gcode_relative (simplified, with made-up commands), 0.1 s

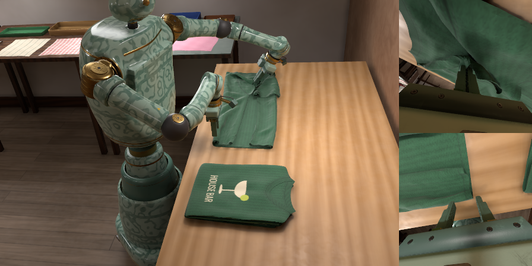R 351 45 73, -1 1 -100, 30 -95 -1, 46. L 337 562 39, -53 -16 -83, 54 -82 -19, 3. Base. Camera 990 -1181 993, -42 72 -56, 89 44 -10

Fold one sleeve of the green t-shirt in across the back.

T2 G91 G1 X-1.7 Y-2.8 Z-0.4 A0.0 B-0.3 C-0.2 S0.4
